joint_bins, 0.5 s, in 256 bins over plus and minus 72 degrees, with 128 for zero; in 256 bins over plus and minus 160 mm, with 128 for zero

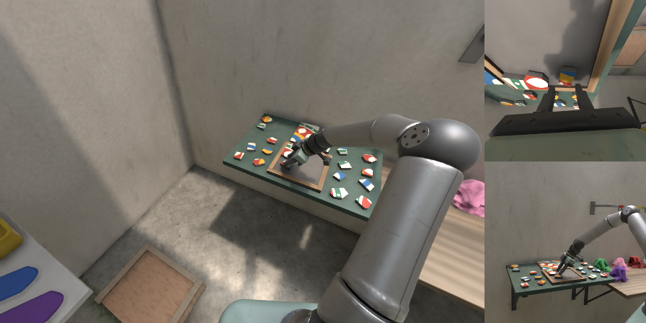R joints 37 45 36 95 10 32 93, 658 -18 57, 34 43 -84, -89 44 -13, 39. Torso joints 469. Camera 14 155 664, 72 4 -70, 5 -100 0

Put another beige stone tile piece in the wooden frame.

124 128 133 120 93 143 78 90 128
